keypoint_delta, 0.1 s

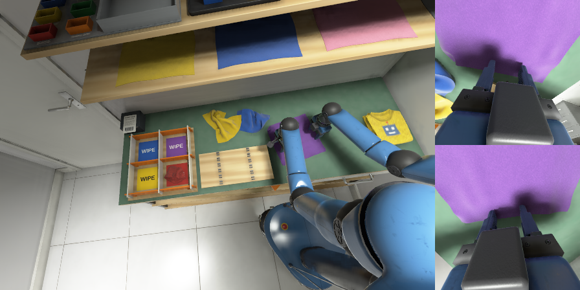R 416 1027 475, 0 100 1, -34 -1 94, 52. L 225 1018 405, 0 100 0, 37 0 -93, 53. Base. Camera 1044, -10 92 38, 99 11 0

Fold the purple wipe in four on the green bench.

R497497505497501499502501501 L488505510498500500504500502 B500500500
